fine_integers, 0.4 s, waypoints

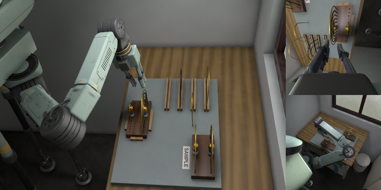R 547 205 196, 22 8 -97, -92 -31 -24, 24. Base. Camera 1046 -574 1126, -36 57 -74, 90 43 -10
54674,20532,19626,-23866,17179,-2017,2399,0,0,0

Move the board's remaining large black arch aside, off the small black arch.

64467,33975,18639,-23938,16957,-2008,2399,-3,1,-1
